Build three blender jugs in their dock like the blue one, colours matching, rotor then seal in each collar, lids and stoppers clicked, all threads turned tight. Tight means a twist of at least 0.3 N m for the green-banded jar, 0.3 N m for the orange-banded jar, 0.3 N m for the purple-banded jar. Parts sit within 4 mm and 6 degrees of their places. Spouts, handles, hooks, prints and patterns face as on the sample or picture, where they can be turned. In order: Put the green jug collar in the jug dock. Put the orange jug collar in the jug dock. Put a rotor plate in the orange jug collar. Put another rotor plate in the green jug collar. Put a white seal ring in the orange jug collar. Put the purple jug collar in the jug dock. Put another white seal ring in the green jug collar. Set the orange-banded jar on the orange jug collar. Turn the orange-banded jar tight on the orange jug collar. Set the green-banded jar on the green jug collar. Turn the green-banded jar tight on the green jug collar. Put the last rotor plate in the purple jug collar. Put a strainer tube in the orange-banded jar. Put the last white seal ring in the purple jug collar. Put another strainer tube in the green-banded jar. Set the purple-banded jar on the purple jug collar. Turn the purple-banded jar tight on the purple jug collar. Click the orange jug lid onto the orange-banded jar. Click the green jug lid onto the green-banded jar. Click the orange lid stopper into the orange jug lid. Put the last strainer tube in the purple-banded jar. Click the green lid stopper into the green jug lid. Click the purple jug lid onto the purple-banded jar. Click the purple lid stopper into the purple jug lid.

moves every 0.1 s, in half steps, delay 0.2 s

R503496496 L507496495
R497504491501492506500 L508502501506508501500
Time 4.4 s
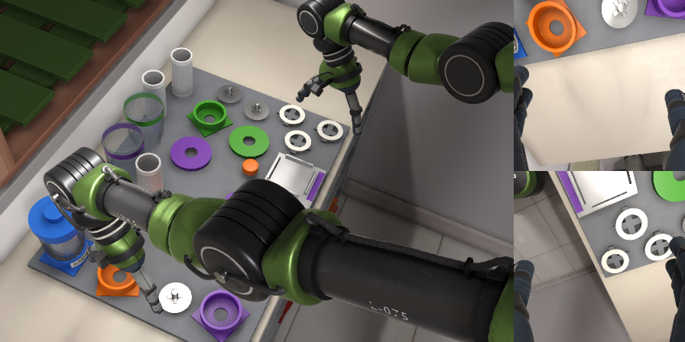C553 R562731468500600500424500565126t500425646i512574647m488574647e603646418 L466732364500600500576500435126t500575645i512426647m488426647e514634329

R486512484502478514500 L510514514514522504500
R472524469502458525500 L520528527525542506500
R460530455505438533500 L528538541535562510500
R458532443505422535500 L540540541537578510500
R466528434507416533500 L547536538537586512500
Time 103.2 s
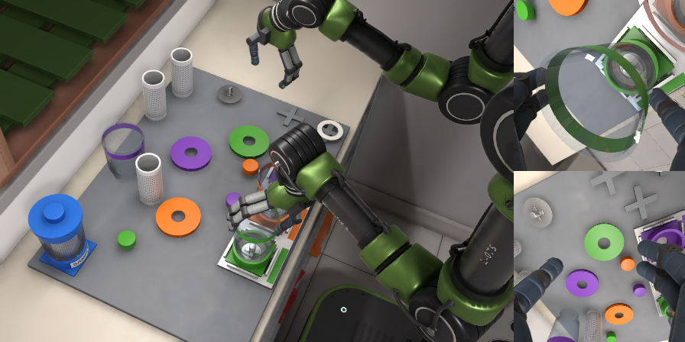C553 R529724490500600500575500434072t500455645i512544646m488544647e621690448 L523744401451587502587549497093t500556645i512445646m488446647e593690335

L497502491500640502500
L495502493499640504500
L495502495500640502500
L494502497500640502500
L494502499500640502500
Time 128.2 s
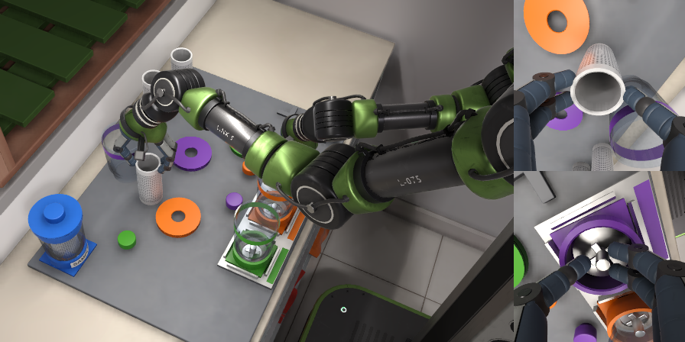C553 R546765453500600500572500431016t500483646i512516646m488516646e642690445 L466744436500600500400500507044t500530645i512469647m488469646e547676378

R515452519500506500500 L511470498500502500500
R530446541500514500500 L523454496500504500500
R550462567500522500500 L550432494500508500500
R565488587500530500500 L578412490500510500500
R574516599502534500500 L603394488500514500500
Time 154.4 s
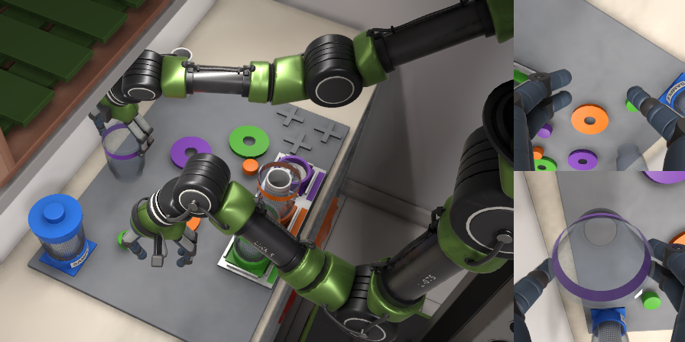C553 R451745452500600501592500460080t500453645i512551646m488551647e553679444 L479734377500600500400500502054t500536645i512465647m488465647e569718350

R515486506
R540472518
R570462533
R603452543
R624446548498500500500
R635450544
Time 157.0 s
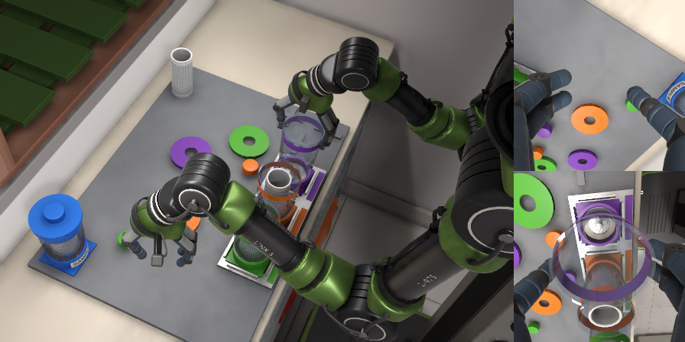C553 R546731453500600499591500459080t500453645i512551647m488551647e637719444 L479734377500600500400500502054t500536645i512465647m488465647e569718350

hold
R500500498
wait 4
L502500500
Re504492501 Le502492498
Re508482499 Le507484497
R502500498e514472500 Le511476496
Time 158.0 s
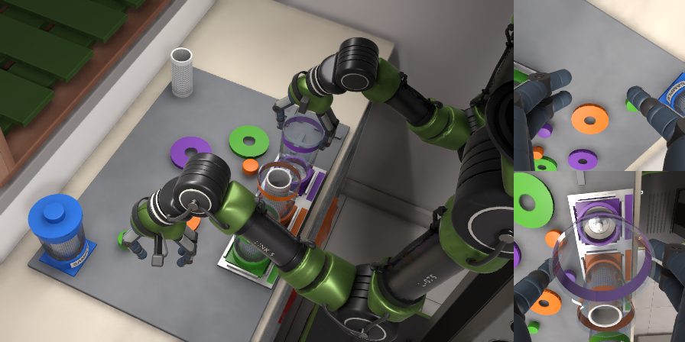C553 R546732452500600499591500459080t500453645i512551647m488551647e637719444 L479734377500600500400500502054t500536645i512465647m488465647e569718350

Re518466501 Le513470496
Re520460499 Le515466494
R502500500e520454499 Le517460495
Re520450499 Le517456495
Re520448499 Le517454495
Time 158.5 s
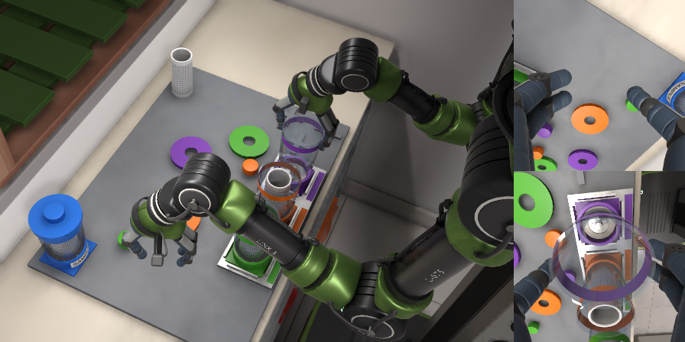C553 R546732452500600499591500459080t500453645i512551647m488551647e641711444 L479734377500600500400500502054t500536645i512465647m488465647e571711349

Re520448499 L502500498e515452494
Re518448501 Le515452494
Re516448501 Le513452496
Re514448500 Le511452496
Re512450500 Le511454498
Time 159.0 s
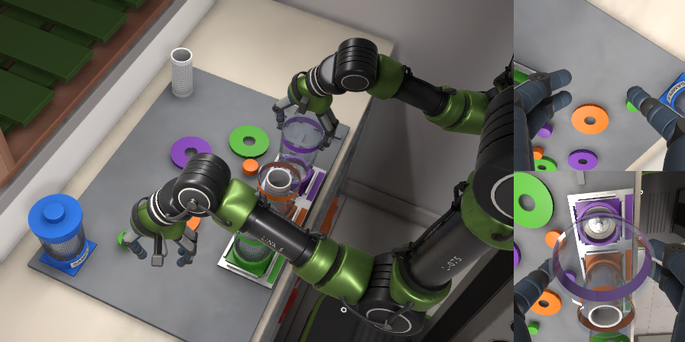C553 R546732452500600499591500459080t500453645i512551647m488551647e645700444 L479734377501600500400501502054t500536645i512465647m488465647e575700347

R502496500e510456500 Le509458497
Re508462499 Le507464497
Re506470501 L502498500e504472499
L502496500e502478498
R502496498 Le500486500
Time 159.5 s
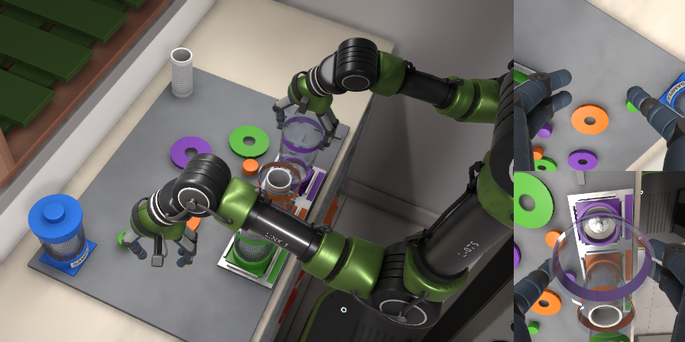C553 R546732452500600499591500459080t500453645i512551647m488551647e648690444 L480734377501600500400501502054t500536645i512465647m488465647e577691347

hold
hold
hold
R500504502
R497512504502500500500
R497524504
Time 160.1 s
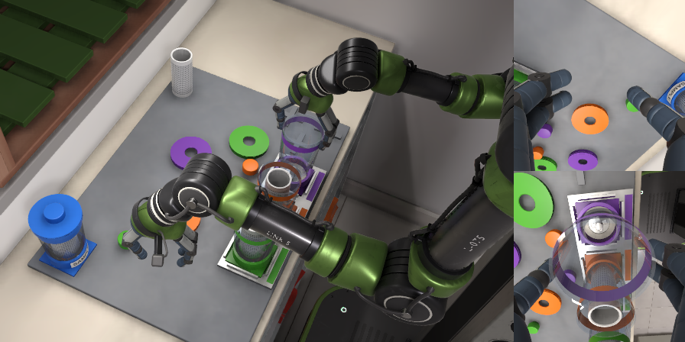C553 R546732452500600499591500459080t500453645i512551647m488551647e648688444 L480734377500600500400500502054t500536645i512465647m488465647e577690347

R498530502
R502530498
R502524498
R502516498
hold
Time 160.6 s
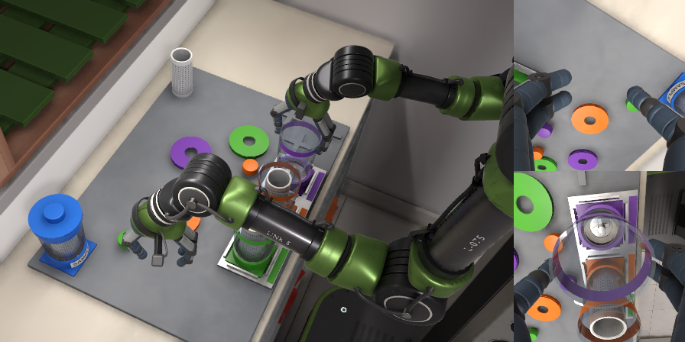C553 R546737453500600500591500459080t500453645i512551647m488551647e648688444 L479734377500600500400500502054t500536645i512465647m488465647e577690347

hold
hold
R502504498500522500500t500527496i500476498m500477498
R502504498500546500500t500529495i500475498m500476498
R502506498500580500500i500474498m500475498
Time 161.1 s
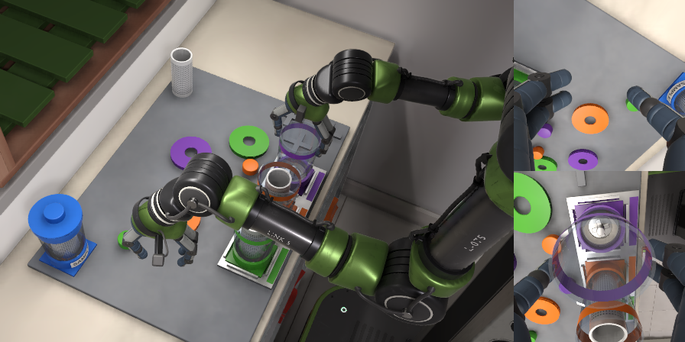C553 R546738453500600500591500459080t500453645i512551646m488551646e647688444 L480734377500600500400500502054t500536645i512465647m488465647e577690347

R502506500500604500500
R502504500500622502500
R502504498502624500500
R502504498502604500500
R502504498502576500500
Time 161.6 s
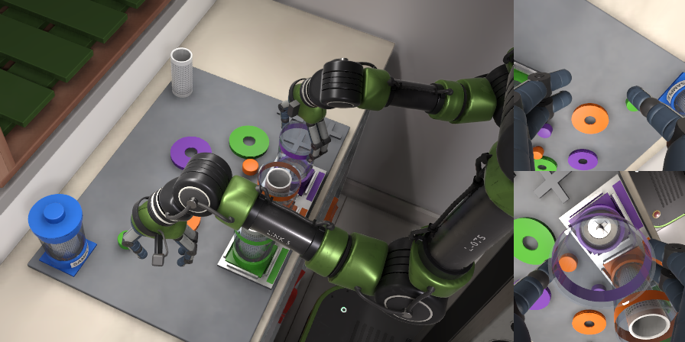C553 R546739453500600499545500410080t500453645i512550646m488550646e638690445 L480734377500600500400500502054t500536645i512465647m488465647e577690347

R502504498500544500500
hold
hold
hold
Rt500523497i500481499m500482499
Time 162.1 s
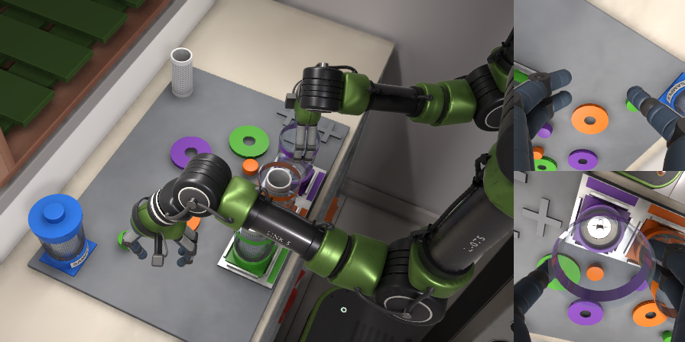C553 R546739453500600500502500400080t500453645i512550646m488550646e632690445 L480734377500600500400500502054t500536645i512465647m488465647e577690347

R500504498498498500500t500508500i500493500m500494500
R500500500494494499500t500499500i500501500m500501500
R502498500486486500500t500498500i500502500m500502500
R502500502474466496500t500498500i500504500m500504500
R502504502465442492500t500497500i500504500m500505500
R499512504459414488500t500486500i500511500m500511500
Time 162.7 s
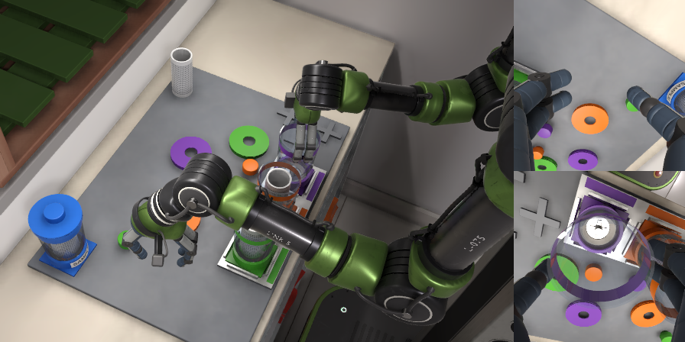C553 R546739453500600495507495400085t500450645i512552646m488552646e633690444 L479734377500600500400500502054t500536645i512465647m488465647e577690347

R496516501460396484500t500481500i500512500m500512500
R494520501465384476500t500485500i500509500m500508500
R494520501472384473500t500495500
R494518501478398474500
R498514500485422479500t500503501
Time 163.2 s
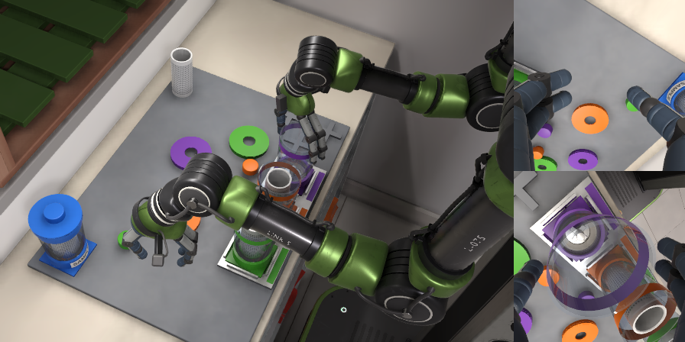C553 R546742453527593475566464434116t500432645i512564647m488564647e626690445 L480734377500600500400500502054t500536645i512465647m488465647e577690346

R500508500492454487500
hold
hold
hold
hold
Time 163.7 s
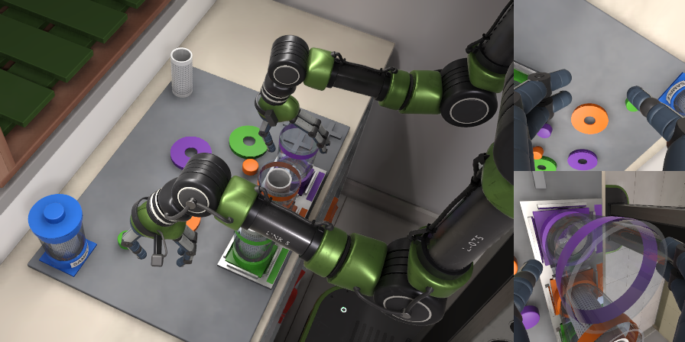C553 R545744453547586484582450472113t500434646i512565647m488564647e619689446 L479734377500600500400500502054t500536645i512465647m488465647e577690346

Rt500504500i500496500m500496500
Rt500505500i500495500m500495500
Ri500495500m500495500
Rt500504500i500495500m500499500
Rt500504500i500500501m500501500
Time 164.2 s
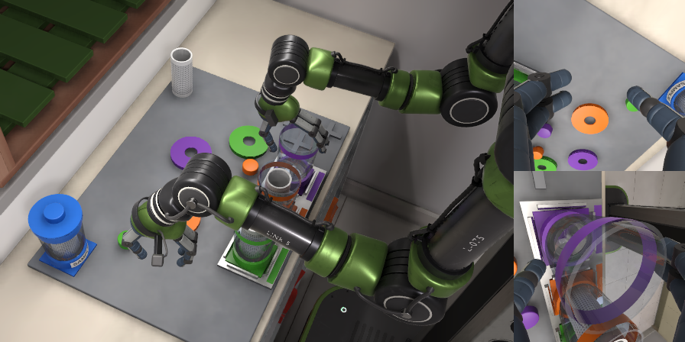C553 R545744453547587484582450472105t500439646i512561646m488560646e619689446 L479734377500600500400500502054t500536645i512465647m488465647e577690346

Rt500504500i500501500
Rt500504500
Rt500501500
Rt500510501i500491501m500491501
Rt500521500i500482502m500482502
R502498498500502500500t500530498i500475501m500475501
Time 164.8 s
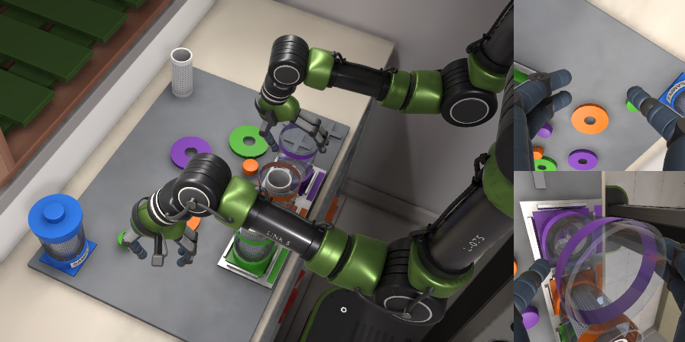C553 R545744453547587484582450471100t500443646i512561646m488561647e619689446 L479734377500600500400500502054t500536645i512465647m488465647e577690346

R504500501500522500500
R506500503500548500500t500532497i500476500m500476500
R507502505500584500500i500478501m500478501
R507502505500610500500
R509502506498626498500
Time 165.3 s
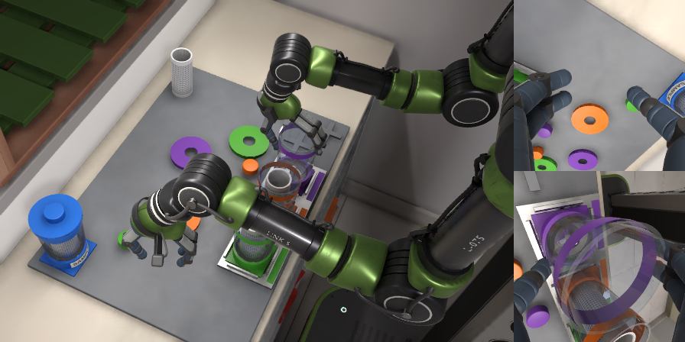C553 R545744453541587473573451452093t500445645i512555646m488555646e621689446 L479734377500600500400500502054t500536645i512465647m488465647e577690346

R510502504498632498500
R510502502498634498500
R510502500500634500500
R511504498498632500500
R509504497498632500500
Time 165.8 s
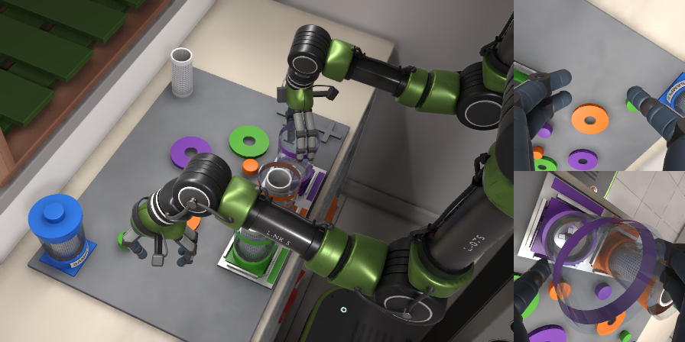C553 R546744454499587451499451413093t500445645i512555646m488555646e630690444 L480734377500600500400500502054t500536645i512465647m488465647e577690346

R507502495496634499500
R505502493498634502500
R505502493498634502500
R503502492498632502500
R501502492497632504500
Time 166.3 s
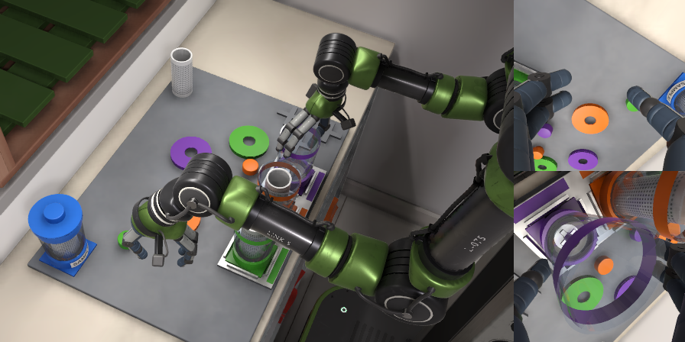C553 R547745453457587476425451455093t500445645i512555646m488555646e642689442 L480734377500600500400500502054t500536645i512465647m488465647e577690347

R499502492497634504500
R497502491497634504500
R495502491497634504500
R493502493499634504500
R493502493499628504500
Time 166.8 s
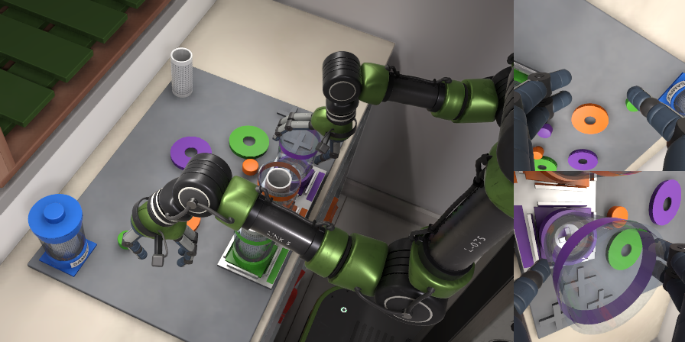C553 R547745453457587524423451540093t500445645i512555646m488555646e643689444 L480734377500600500400500502054t500536645i512465647m488465647e577690347

R495502495501606504500
R496502497501578504500
R498502500501546504500
hold
hold
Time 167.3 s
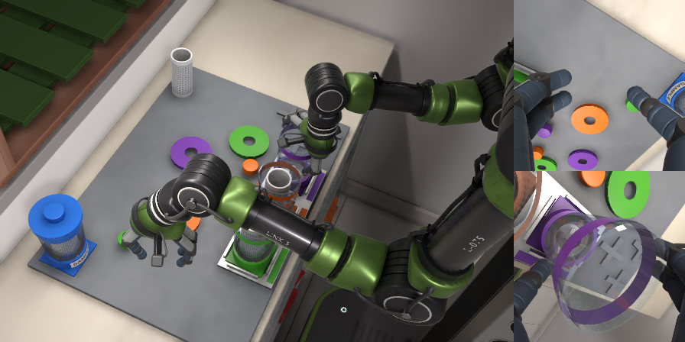C553 R546745453485587547471451582093t500445645i512555646m488555647e636690445 L479734377500600500400500502054t500536645i512465647m488465647e577690347

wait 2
R500500500504498503500t500516500i500490501m500490501
R500500500504496503500t500499500i500500501m500500501
R500500500502492502500t500499500i500501500m500501500
R502500500502484502500t500498500i500502500m500502500
R504500501502464500500t500498500i500503500m500503500
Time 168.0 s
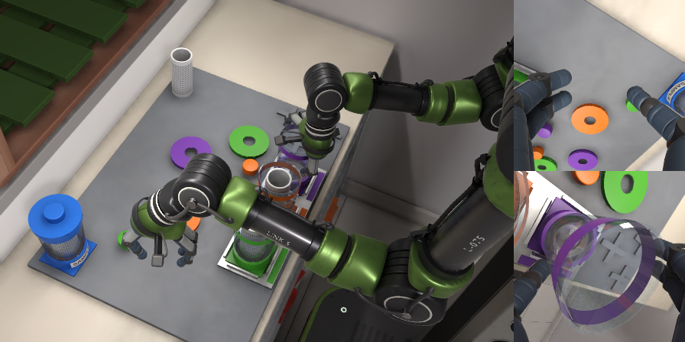C553 R546745453485587547473451583097t500443645i512557647m488557647e636690445 L479734377500600500400500502054t500536645i512465647m488465647e577690347

R504498503502438500500t500492500i500507500m500507500
R504498503502410500500t500491501i500509500m500509500
R506498503500388500500t500494501i500506500
R507500505500376500500i500501500m500501500
R507500505500372500500t500501500
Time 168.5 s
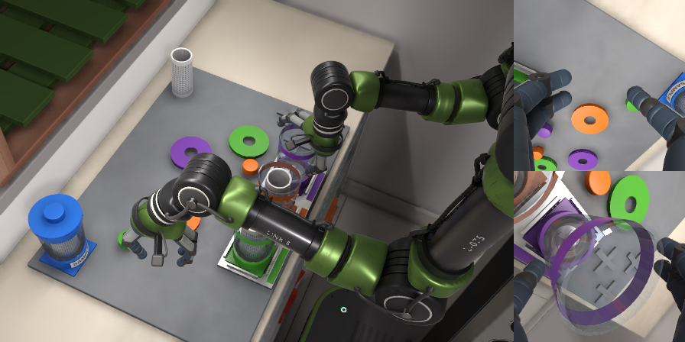C553 R546745453466587537442450564114t500434645i512565647m488565647e642689444 L479734377500600500400500502054t500536645i512465647m488465647e577690347

R505500505500370500500
R501500504500370500500
R499498506502370500500
R499498506502372500500
R499500504502372500500
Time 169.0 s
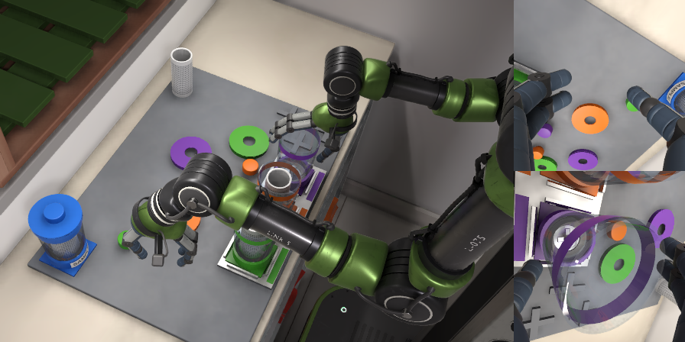C553 R546745453450586492415450487114t500434645i512565647m488565647e644689442 L480734377500600500400500502054t500536645i512465647m488465647e577690347

R497500504500370498500
R497500504500370498500
R496498501502370500500
R496498501502372500500
R496498499502372500500
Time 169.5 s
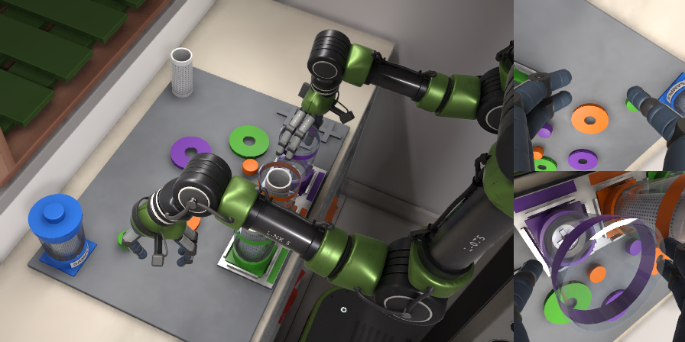C553 R546745454479586454464450421113t500434645i512565647m488565647e633690443 L479734377500600500400500502054t500536645i512465647m488465647e577690347

R496498497500372500500
R496498497500370500500
R497498495500370500500
R497500495502374500500
R499500496502394500500
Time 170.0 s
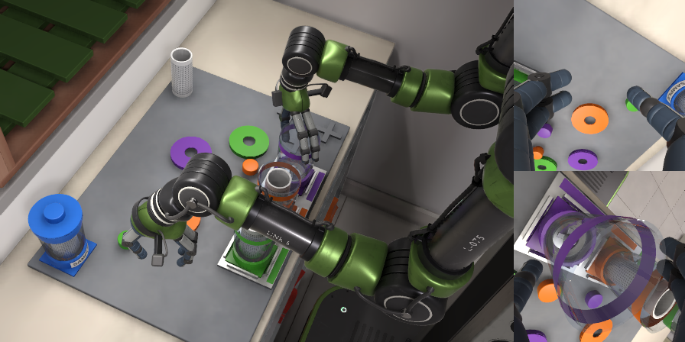C553 R545745454527587458547450427113t500434645i512565647m488565647e622690446 L479734377500600500400500502054t500536645i512465647m488465647e577690346

R501500496500418500500
R502498498500452500500
hold
hold
hold
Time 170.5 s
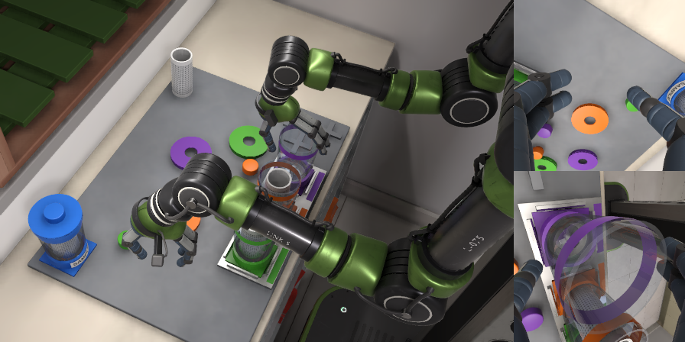C553 R545745453547587484582450471113t500434645i512565647m488565647e619689446 L479734377500600500400500502054t500536645i512465647m488465647e577690346

Rt500505500i500496500m500496500
Ri500495500m500495500
Rt500505500i500495500
Rt500505500i500495500m500495500
Rt500505500i500495500m500495500
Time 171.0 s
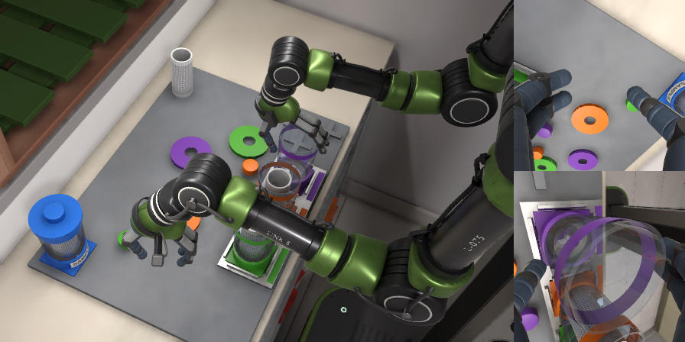C553 R545745453547587484582450472105t500439645i512561647m488561647e619689446 L479734377500600500400500502054t500536645i512465647m488465647e577690346

Rt500505500i500499500m500501500
Rt500505501i500496501m500497501
Rt500516501i500488501m500488501
Rt500527500i500478501m500477501
Rt500530499i500475501m500475501
R502500500500504500500t500532497i500476500m500476500
R504500501500522500500t500533497i500477500
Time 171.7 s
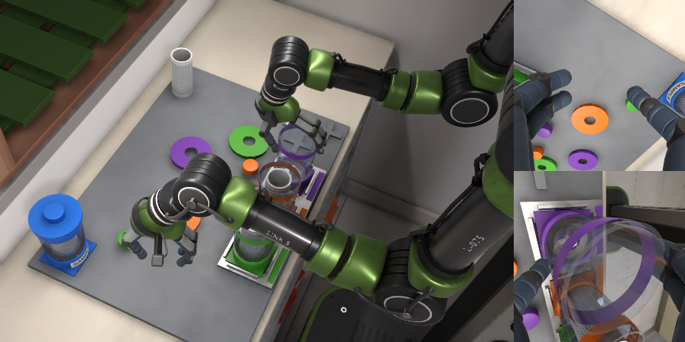C553 R545745453547587484582450471094t500444646i512555646m488555647e619689446 L479734377500600500400500502054t500536645i512465647m488465647e577690346

R504502503498548500500
R506502503498582500500
R507502505498610500500
R509502506500628498500
R510502504500634498500
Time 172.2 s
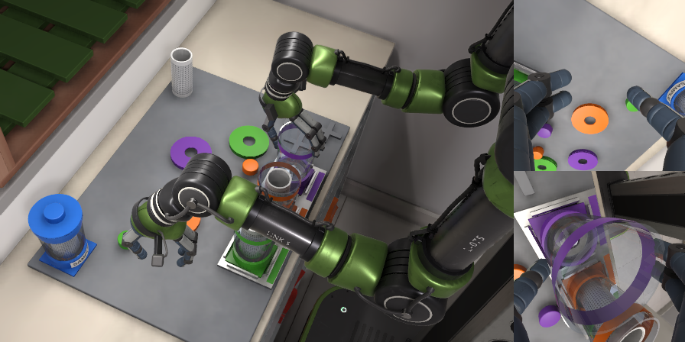C553 R545745454535587466563451440092t500444645i512553646m488554646e622690446 L479734377500600500400500502054t500536645i512465647m488465647e577690346

R510504502498634498500
R510504500498634500500
R511504498498634500500
R511502498498634500500
R509502495498634500500
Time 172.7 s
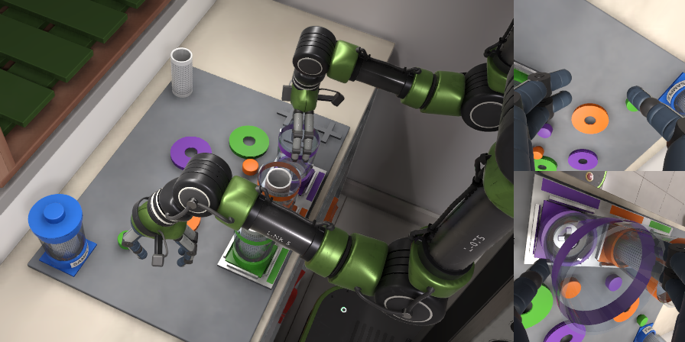C553 R546745454489587452482451415092t500444645i512554646m488554646e633690444 L480734377500600500400500502054t500536645i512465647m488465647e577690347

R507502495498634502500
R505502493498634502500
R503502492498634502500
R501502492498634502500
R501502492497634504500
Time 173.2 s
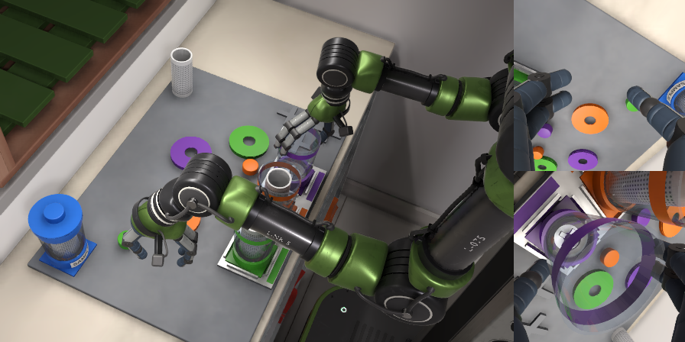C553 R547745453453587485418451471092t500444645i512553646m488554646e643689442 L480734377500600500400500502054t500536645i512465647m488465647e577690347

R499502492497634504500
R497502491497634504500
R495502493499634504500
R495502495501630504500
R497502495501610504500
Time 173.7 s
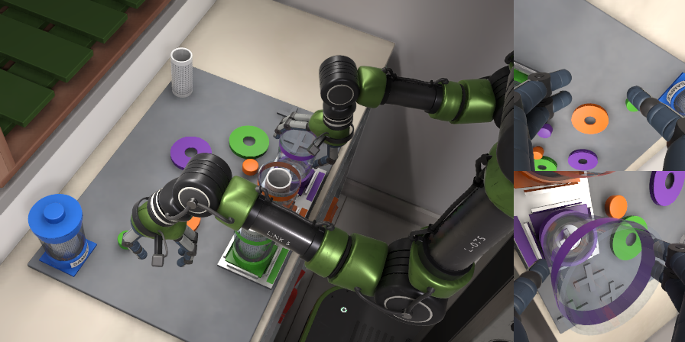C553 R546745453463587532432451555092t500444645i512553646m488553646e641689444 L480734377500600500400500502054t500536645i512465647m488465647e577690347

R496502497501580504500
R498502498501546504500
R500502500
hold
hold
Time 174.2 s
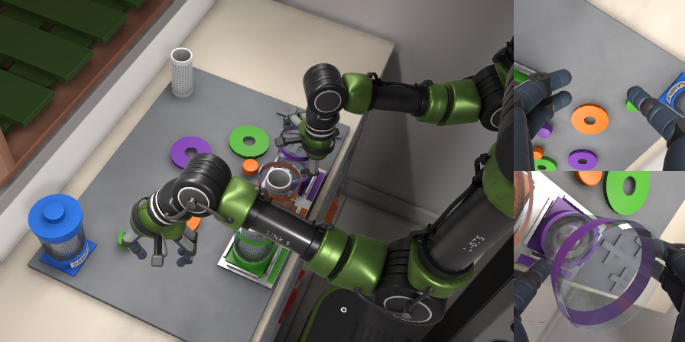C553 R546746453485587547473451583092t500444645i512553646m488553646e636690445 L479734377500600500400500502054t500536645i512465647m488465647e577690347

Rt500525500i500484501m500485501
R502500500504496503500t500508501i500495501m500495501
R502500500504492503500t500499500i500501500m500501500
R502500500502486502500t500498500i500502500m500502500
R504500501502464500500t500498500i500502500m500503500
R506500503502440500500t500497500i500503500m500503500
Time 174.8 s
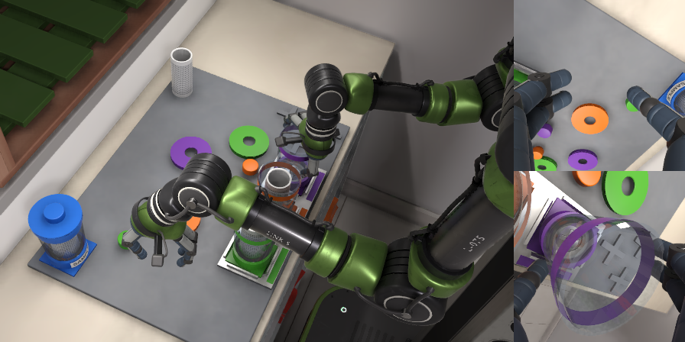C553 R546746453483587546470451582098t500441645i512556646m488556646e637690445 L479734377500600500400500502054t500536645i512465647m488465647e577690347

R506498503502410500500t500491500i500509500m500509500
R505498505502388500500i500510500
R505498505502376500500t500496500i500507500m500505500
R505500505500372500500t500500501i500501500
R503500505500370500500t500502501
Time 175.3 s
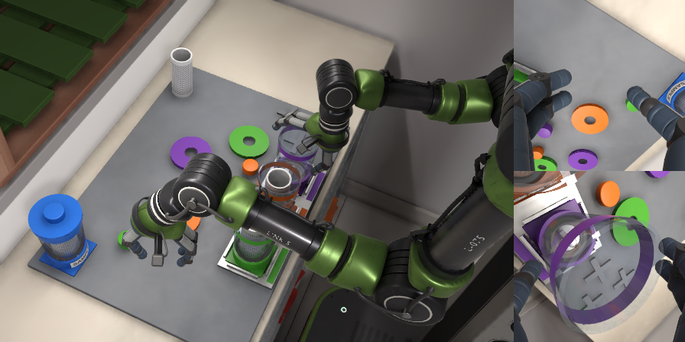C553 R546745453457586526426450545116t500432645i512566646m488564647e643689444 L480734377500600500400500502054t500536645i512465647m488465647e577690347

R503500505500370500500
R501500506502370500500
R499498504502370498500
R499500504502370498500
R497498504500372498500
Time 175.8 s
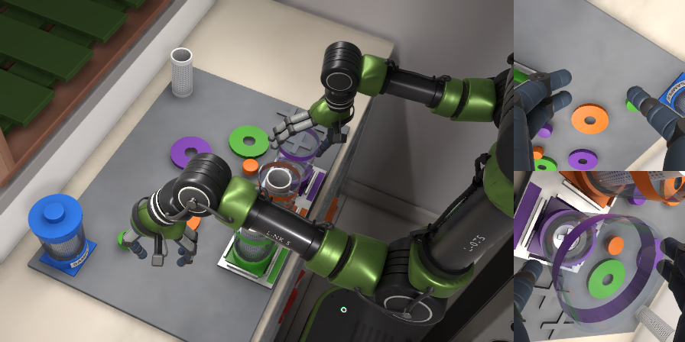C553 R546746454454586478422450462114t500434646i512565646m488564647e642689442 L480734377500600500400500502054t500536645i512465647m488465647e577690347

R497500504500372500500
R496498501500372500500
R498500502502370500500
R496498499502370500500
R496498497502370500500
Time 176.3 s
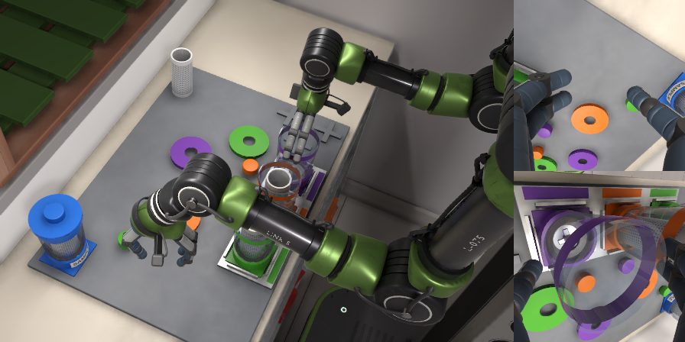C553 R546746454493586450489450414113t500434646i512565646m488564647e631690444 L479734377500600500400500502054t500536645i512465647m488465647e577690347

R496498497500372500500
R497498495500372500500
R497498495500376500500
R499500496502392500500
R499500496500418500500
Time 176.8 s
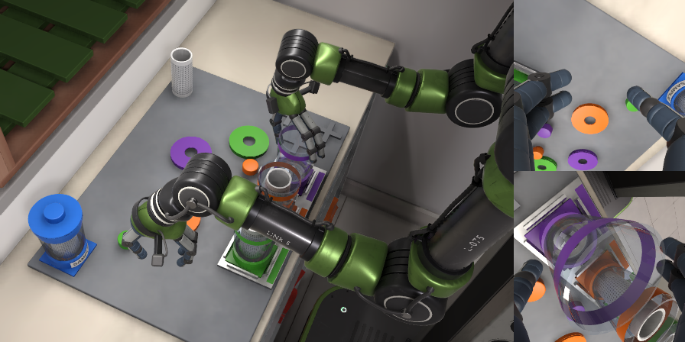C553 R546746453538587467565450443113t500434646i512565646m488564647e621690446 L479734377500600500400500502054t500536645i512465647m488465647e577690346

R502500498500452500500
hold
hold
R502498500
hold
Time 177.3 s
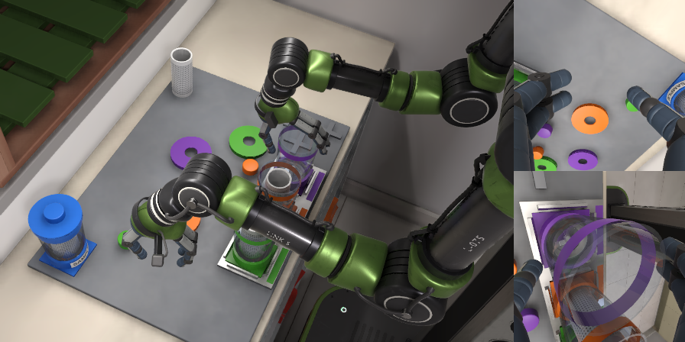C553 R545746453547587484582450472113t500434646i512565646m488564647e619689446 L480734377500600500400500502054t500536645i512465647m488465647e577690346

Rt500504500i500495500m500496500
Rt500505500i500494500m500495500
Ri500494500m500495500
Rt500505500i500494500m500495500
Rt500505500i500494500m500495500
Ri500498500m500499500
Rt500505501i500495501m500496501
Rt500516501i500487501m500487501
Rt500528500i500478501m500478501
Rt500531499i500476501m500476501
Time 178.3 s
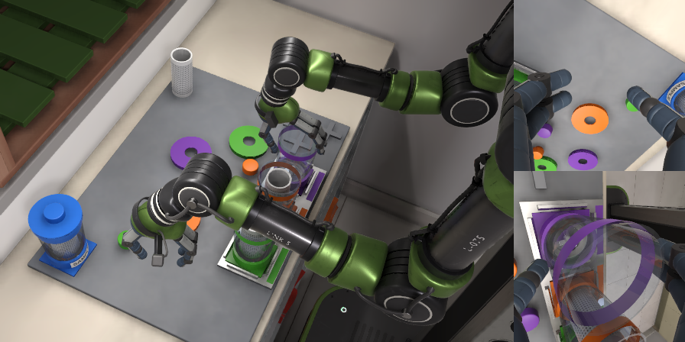C553 R545746453547587484582450471098t500442646i512556646m488557646e619689446 L479734377500600500400500502054t500536645i512465647m488465647e577690346

R502500500500502500500t500533498i500475500m500476500
R504502501500520500500
R504502503500546500500
R506504503500580500500
R507504505498606498500
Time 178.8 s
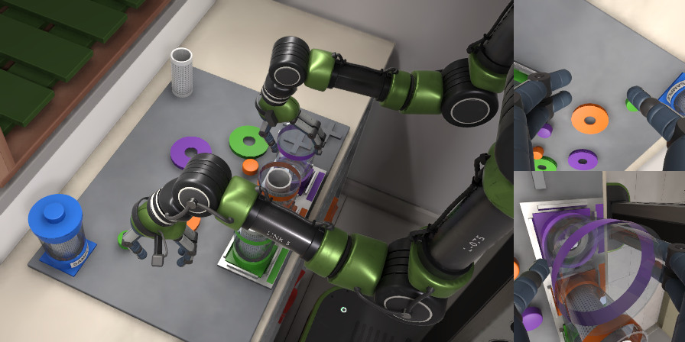C553 R545745453544587479579451463093t500443645i512553646m488553646e620689446 L479734377500600500400500502054t500536645i512465647m488465647e577690346

R509506506498622498500
R510506504498628498500
R512506504500628498500
R512506502498628500500
R510504500498630500500
